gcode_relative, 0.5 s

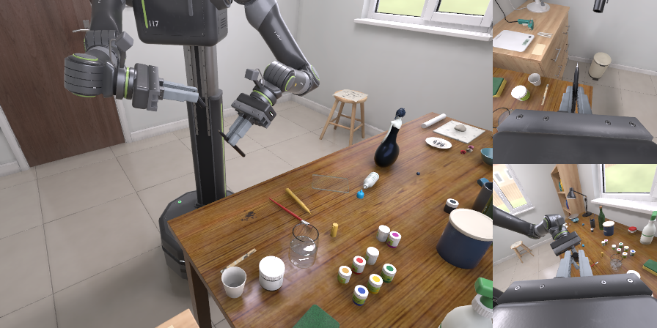R 552 206 403, -46 84 -28, 89 42 -18, 14. L 496 278 269, 62 -49 -62, -62 -79 1, 9. Camera 1149 444 626, -83 -16 -54, -19 98 0

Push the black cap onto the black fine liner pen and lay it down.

T1 G91 G1 X-6.7 Y7.6 Z-11.9 A-0.2 B1.2 C-0.9 S0.0
T2 G91 G1 X3.9 Y-14.0 Z36.5 A-1.2 B-5.4 C-3.7 S0.3
